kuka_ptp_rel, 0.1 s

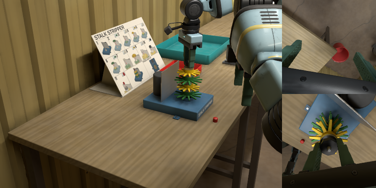R joints -4 141 26 84 132 -77 172, 549 -390 197, 0 0 -100, 42 -91 0, 32. L joints 138 18 -67 97 -70 115 -93, 428 57 287, 0 0 -100, 0 100 0, 110. Torso joints 342. Base. Camera 586 820 629, 11 -90 -42, -99 -11 -2

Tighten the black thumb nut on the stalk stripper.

R: PTP_REL {A1 0.02, A2 -0.08, A3 0.00, A4 0.01, A5 -0.01, A6 0.02, A7 0.15}
R: GRIP(46.4)
